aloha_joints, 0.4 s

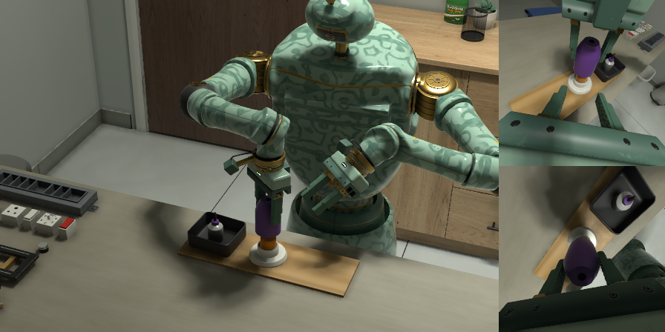R joints 120 13 -85 69 -127 126 -124, 620 -61 135, 1 0 -100, -69 -72 0, 56. L joints 95 41 -67 125 81 -69 51, 555 25 134, 49 -65 -58, -80 -60 -1, 52. Torso joints 146. Camera 2053 339 1210, -80 -25 -54, -29 96 -1
[1.660, 0.724, -1.175, 2.189, 1.409, -1.211, 0.896, 0.47, 2.097, 0.221, -1.477, 1.196, -2.225, 2.200, -2.158, 0.51, 0.146]

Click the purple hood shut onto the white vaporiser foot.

[1.661, 0.724, -1.175, 2.189, 1.409, -1.211, 0.896, 0.47, 1.977, 0.243, -1.452, 1.262, -2.286, 2.133, -2.089, 0.40, 0.146]
